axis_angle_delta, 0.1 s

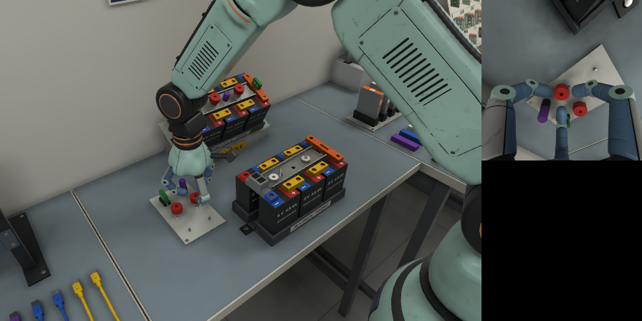R 490 138 30, 0 0 -100, -28 96 0, 36, tips 0 -26 133, 22 13 133, -23 13 133. Base. Camera -11 444 584, 59 -52 -62, -67 -74 -1

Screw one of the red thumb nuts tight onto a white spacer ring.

position: 0.0 0.0 -1.4; rotation: -0.04 -0.51 -0.86 0.1; gripper: 2.5; thumb: 0.0 0.5 0.0; index: -0.5 -0.3 0.0; middle: 0.5 -0.3 0.0
